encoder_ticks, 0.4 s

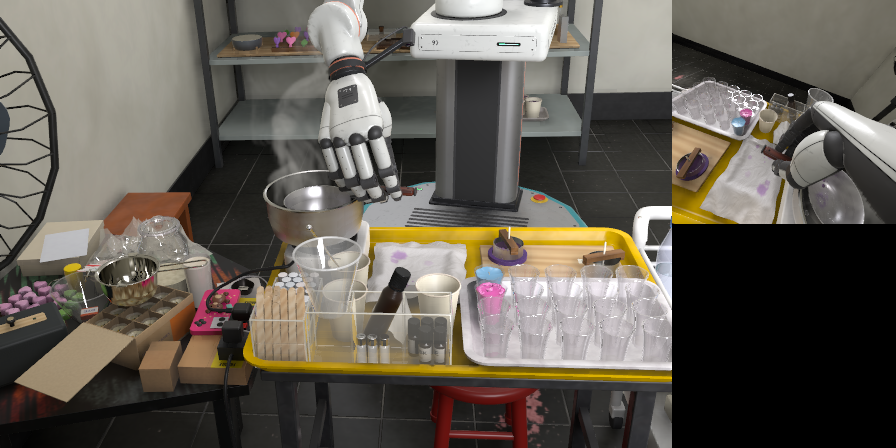R joints 16 45 103 79 33 -106, 686 -22 167, -5 31 -95, 99 16 0, 13, tips 22 50 176, 29 84 178, 5 83 177, -17 82 172, -39 82 155. Torso joints 418. Base. Camera 1780 274 661, -84 -31 -44, -32 95 -5
2226,2559,3221,2943,2426,844,13,22,50,176,29,84,178,5,83,177,-17,82,172,-39,82,155,418,0,0,2048

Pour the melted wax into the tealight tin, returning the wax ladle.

2227,2558,3231,2977,2427,804,0,25,83,163,29,65,171,7,73,172,-17,79,171,-39,82,155,419,0,0,2048
